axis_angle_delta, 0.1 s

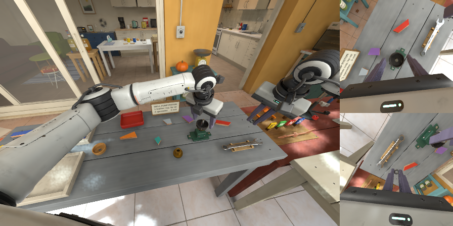R 560 -249 162, 31 0 -95, 55 82 17, 16. L 553 -50 116, 30 -17 -94, -51 -86 0, 76. Base. Head 13 42. Camera 152 19 502, 73 17 -67, 23 -97 0

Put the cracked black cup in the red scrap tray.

right position: 0.0 0.0 0.0; gripper: 1.0
left position: 0.0 0.0 -1.6; rotation: -0.42 -0.88 0.24 0.2
base: 0.0 0.0 0.0
head: -0.1 0.0
